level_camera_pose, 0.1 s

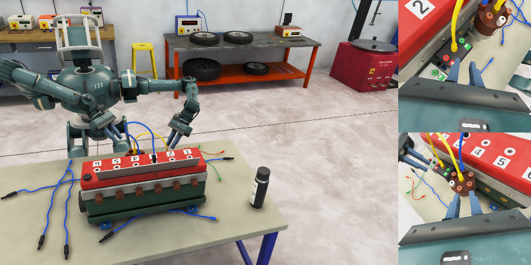R -333 708 1018, 67 66 -34, -45 0 -89, 22. L -100 764 1060, -45 78 -43, -70 0 72, 22. Base. Camera 954, 3 54 84, 100 -5 0
R417677504567566466455500411022 L475691515455578457430500572022 B500500500

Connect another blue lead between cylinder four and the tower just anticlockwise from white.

R412677504564573476465500406022 L471693517465588468431499573022
